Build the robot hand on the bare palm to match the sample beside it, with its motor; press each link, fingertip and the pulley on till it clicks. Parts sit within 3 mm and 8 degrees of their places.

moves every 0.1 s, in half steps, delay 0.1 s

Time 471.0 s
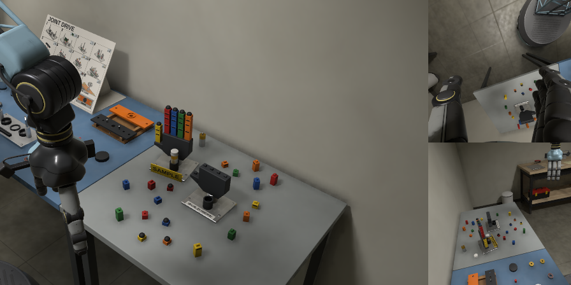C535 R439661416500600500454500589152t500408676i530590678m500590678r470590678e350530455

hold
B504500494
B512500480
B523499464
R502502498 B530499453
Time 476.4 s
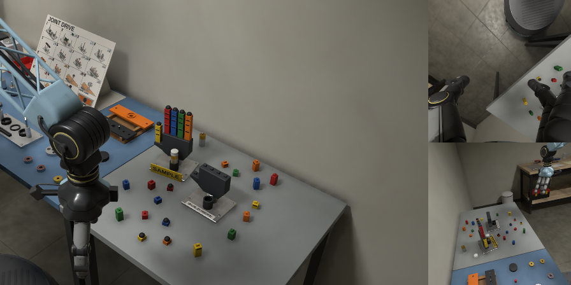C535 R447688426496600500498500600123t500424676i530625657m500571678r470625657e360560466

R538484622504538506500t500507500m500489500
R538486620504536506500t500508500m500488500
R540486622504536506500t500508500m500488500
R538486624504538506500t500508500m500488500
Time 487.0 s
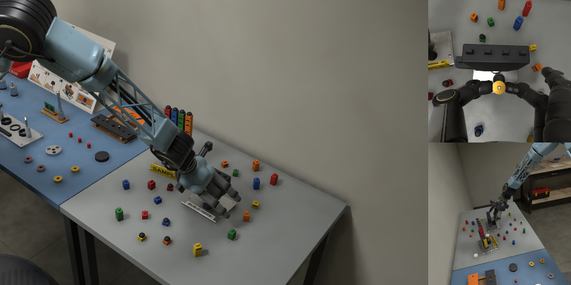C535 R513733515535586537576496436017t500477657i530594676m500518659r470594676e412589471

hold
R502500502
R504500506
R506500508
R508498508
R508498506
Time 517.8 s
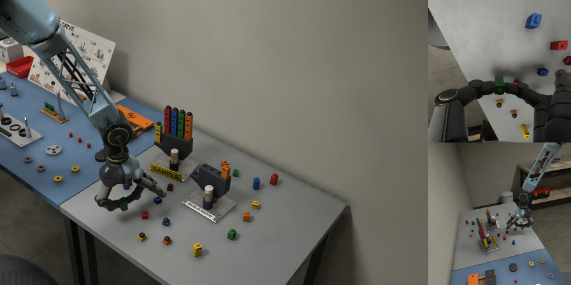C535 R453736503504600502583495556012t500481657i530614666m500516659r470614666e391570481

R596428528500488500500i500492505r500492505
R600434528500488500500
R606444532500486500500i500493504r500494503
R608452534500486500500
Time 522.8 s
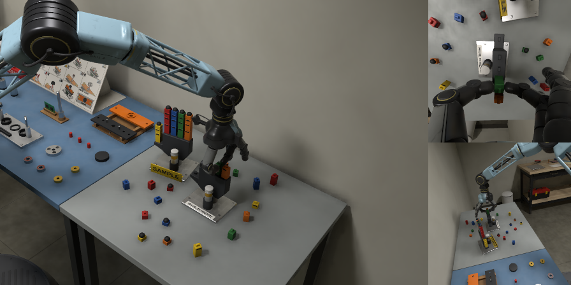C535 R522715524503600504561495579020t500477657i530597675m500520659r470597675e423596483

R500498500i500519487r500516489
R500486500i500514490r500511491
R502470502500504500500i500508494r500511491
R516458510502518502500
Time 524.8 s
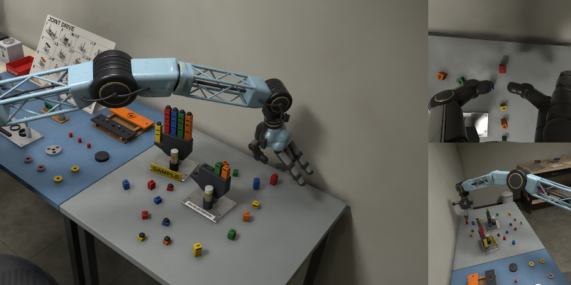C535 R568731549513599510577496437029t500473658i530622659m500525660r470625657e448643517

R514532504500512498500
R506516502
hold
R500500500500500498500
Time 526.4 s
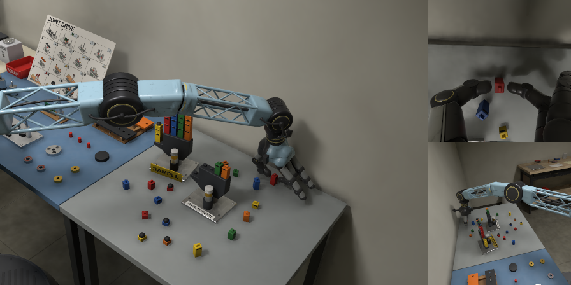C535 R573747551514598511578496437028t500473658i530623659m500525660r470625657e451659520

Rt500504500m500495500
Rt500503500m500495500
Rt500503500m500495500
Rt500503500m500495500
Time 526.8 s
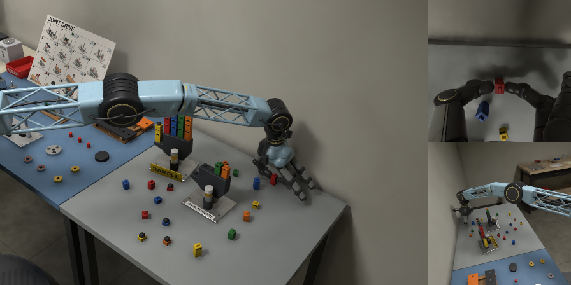C535 R573747551514598511578495437018t500478658i530624657m500519660r470625657e451659520

Rt500501498m500496498r500499501
Rt500507496i500495505m500488493r500494505
R498498500500498500500t500512492i500493506m500480487r500493506
R492486502500494500500t500514492i500493506m500478486r500493506
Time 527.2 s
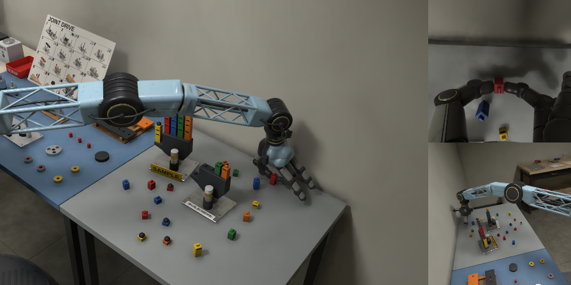C535 R573747551514598511578495437014t500479658i530624657m500516660r470624658e451659520

R482472506500488500500t500515493i500492506m500477487r500492506
R460462512500476500500t500514493i500492506m500478487r500492506
R442460518500464500500i500492506r500492506
R426456520500456500500i500492505r500492505
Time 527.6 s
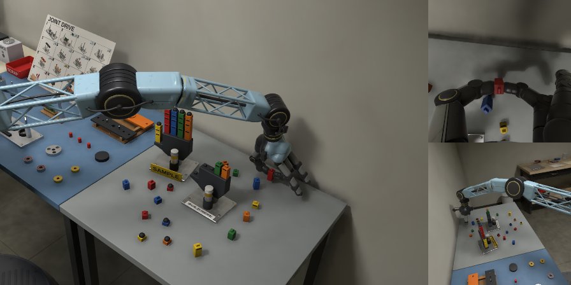C535 R568743552513598512583495445011t500480657i530614665m500515659r470614666e449648518

R414454520500446502500i500492505r500492505e468398456
R406452514500440502500i500493504r500492505
R406450504502438502500i500492504r500492504
R408450494502436502500
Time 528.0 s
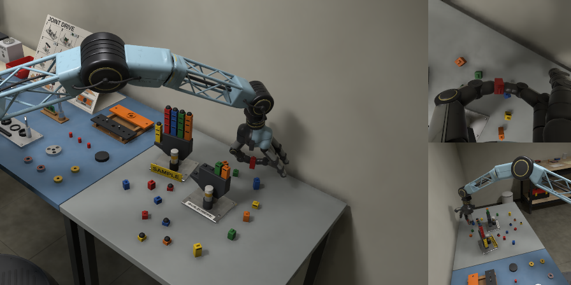C535 R550733556509598516598494480011t500480657i530605671m500515659r470605672e442625510

R412450480500436504500i500494503r500496502
R418452464500436504500i500494503r500496502
R424452452500436504500
R428454440500438504500
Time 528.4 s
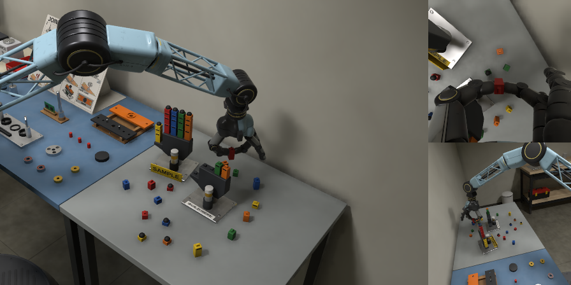C535 R531723553501598518596494527011t500480657i530598675m500515659r470598675e434609498

R432454430500438504500
R440462430500444504500
R450472436500452502500e472478444
R464484452498464502500
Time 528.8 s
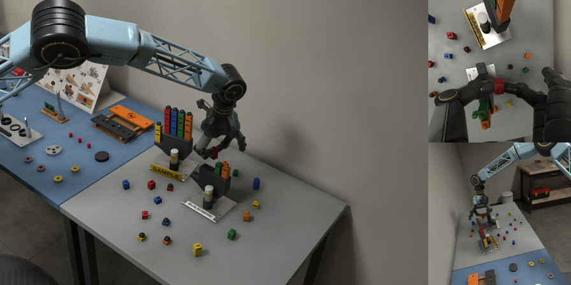C535 R516714539493598516575495566011t500480657i530595676m500515659r470596676e425599485

R480498470498480504500
R492506486500492504500
R498510494
hold
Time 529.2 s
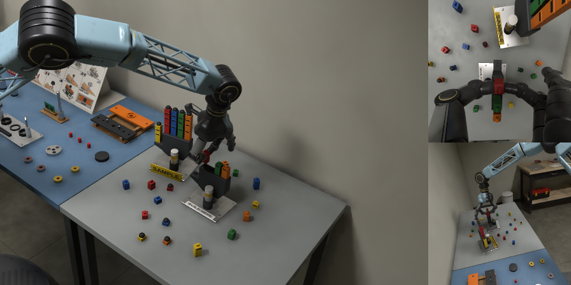C535 R511712532489598514562496579011t500480657i530595677m500515659r470596676e423597479

hold
hold
hold
hold
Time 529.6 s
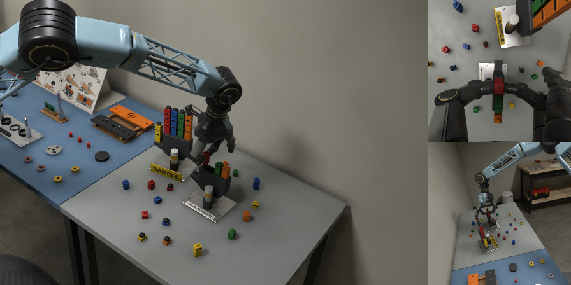C535 R511713532489598514562496579011t500480657i530595677m500515659r470596676e423597479

hold
R500502500500498500500
R502504500
R502506502
R500508500
R500510500500500498500
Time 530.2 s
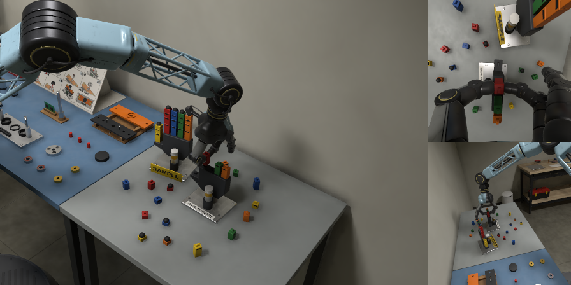C535 R511714532488598514561496579011t500480657i530595677m500515659r470596676e424598479

R500512500
R498512500
R500512500
R500512500
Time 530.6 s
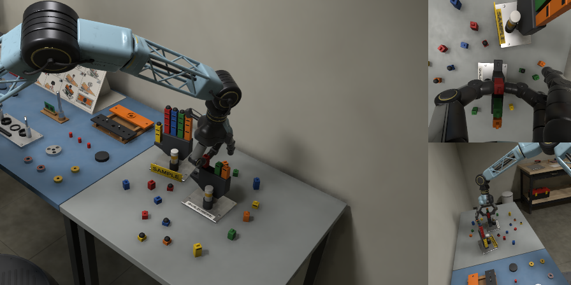C535 R511716532489598514561495579011t500480657i530595677m500515659r470596676e424599479

R500516500
R500520500
R500524500
R502500500
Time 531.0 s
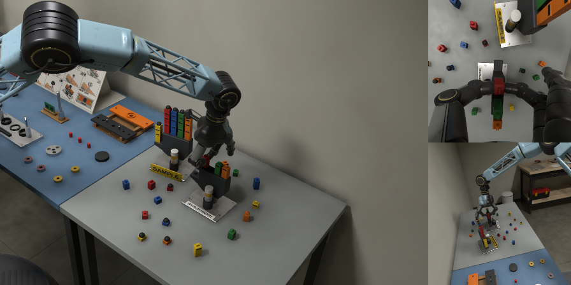C535 R511717532489598514561495579012t500480656i530595677m500515658r470596676e424599479

hold
R500502500
hold
hold
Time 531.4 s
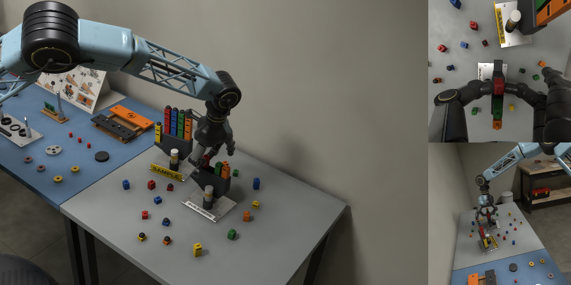C535 R511717532489598514561495579012t500480656i530595677m500515659r470596676e424599479

hold
R500498500
R500494500
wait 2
Rt500511494m500482490r500499500
R500494500t500504498m500493497
Rt500499500m500499500r500501500
Rm500500499r500501500
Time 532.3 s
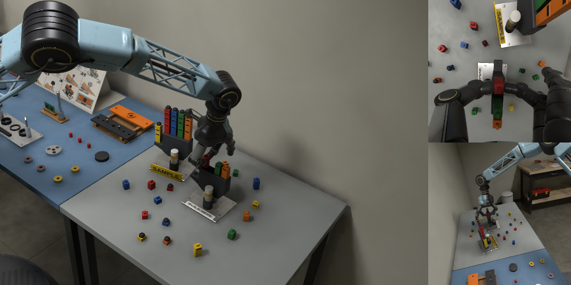C535 R511716532489598514561495579012t500480657i530595677m500515660r470595676e424599479

Rt500499499m500500499
Rm500500499
Rt500498499m500502499
Rt500493500i500510495m500508499r500509495
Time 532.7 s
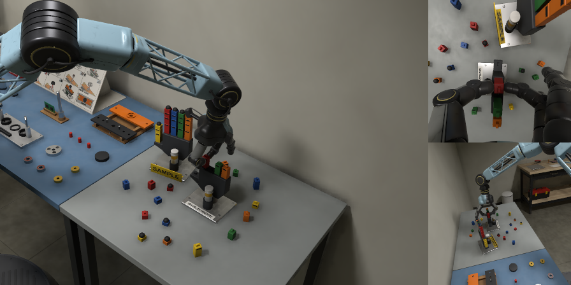C535 R511716532489598514561495579016t500478657i530595677m500517660r470596676e424598479

Rt500493501i500517491m500509500r500517490
Rt500496501i500519489m500506501r500517490
R500498500t500500501i500516489r500516489
R500482500t500501500i500512491r500513490
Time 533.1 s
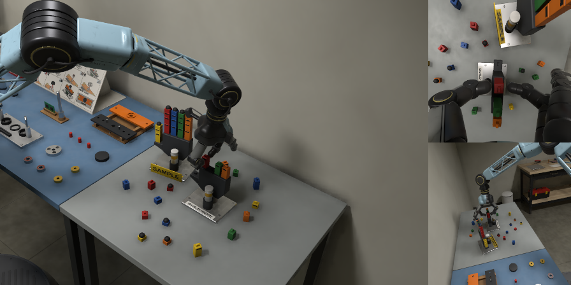C535 R511715532489598514561495579030t500472658i530612667m500525660r470612667e424598479

R506466500500504500500i500510492r500510492
R526456506498514498500i500507494r500507494
R554458514496528496500
R582472524494542494500
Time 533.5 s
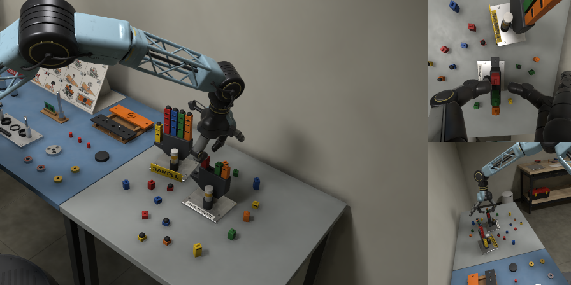C535 R515708533491599514566495575029t500473658i530623658m500525660r470623658e423597481

R598490530490552494500
R608506532490556494500
R610514532488554492500e554568574
R602526526488550492500
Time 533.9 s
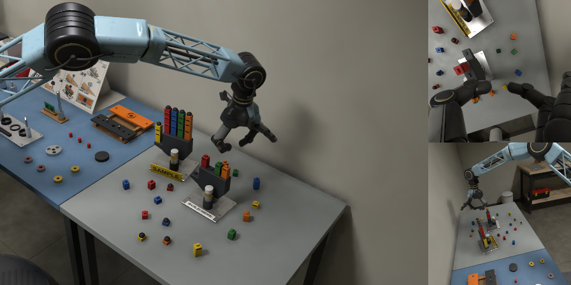C535 R536706539499600509589497545029t500473658i530624657m500525660r470624657e431604494

R592540526490548494500
R572568522492538496500
R550598514492524496500
R526612506494512496500
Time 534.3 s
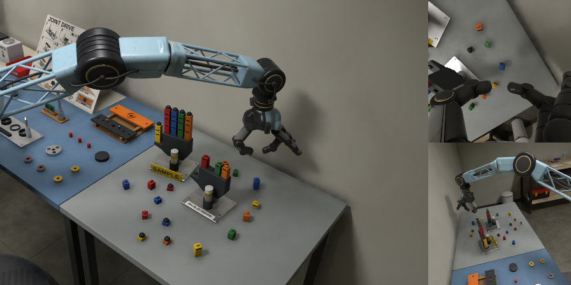C535 R554717544503600502599497515029t500473658i530624657m500525660r470625657e442624509

R510608502
R502582500500502498500
R500556498
R500526500
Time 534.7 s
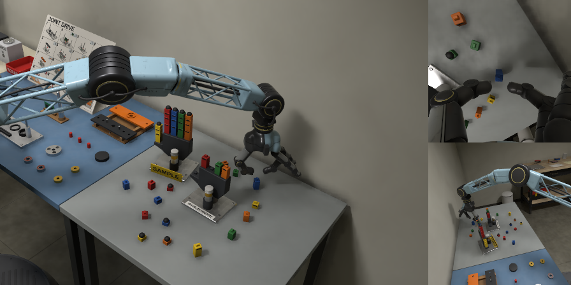C535 R556737544503600501599496511029t500473658i530624657m500525660r470625657e447636513

hold
hold
R500500498
hold
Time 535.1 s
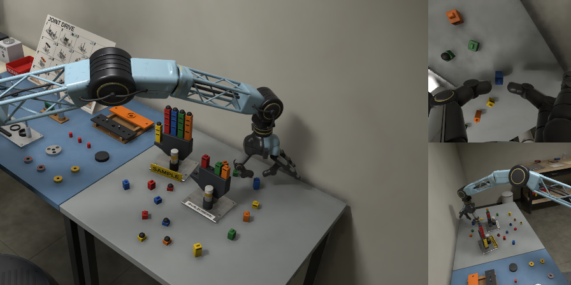C535 R556739544504600501599496511029t500473658i530624657m500525660r470625657e447638513

hold
hold
R500508500
R500516500
R500528500
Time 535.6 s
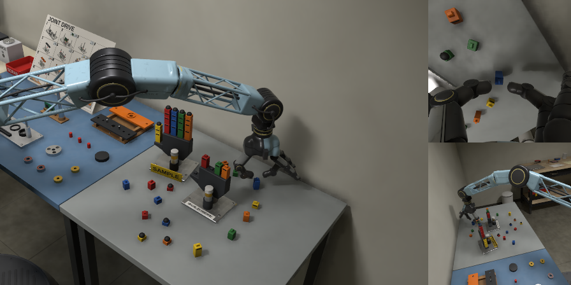C535 R556740544504600501599496511029t500473658i530624657m500525660r470625657e447638512

R500532500
R500528500
R500518500t500501500m500498500
R500510500t500505500m500495500
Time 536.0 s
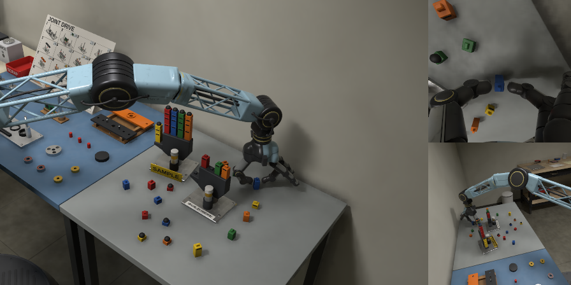C535 R557746544504600501599496511029t500473658i530624657m500525660r470625657e448641513

Rm500495500
Rm500495500
Rt500503500m500495500
Rt500503500m500495500
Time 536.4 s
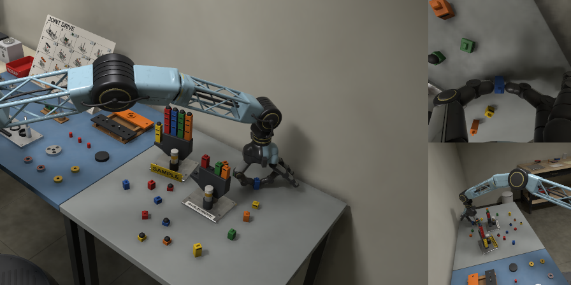C535 R557747544504600501599496511019t500477658i530624657m500520660r470625657e449642513

Rt500503500m500495500
Rt500499500m500499500
Rt500504497i500497503m500491495r500497503
R500498500t500510494i500493506m500483489r500493506
